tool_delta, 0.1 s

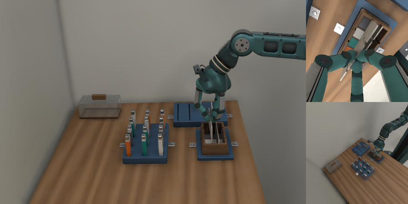R 141 588 1086, -5 100 1, 100 5 -6, 0, tips 0 -10 153, 7 4 152, -7 4 152. Base. Camera 686, -2 44 90, 100 6 0

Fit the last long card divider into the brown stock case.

R499501506500500500499t499514492i486494492m511493493 B500500500
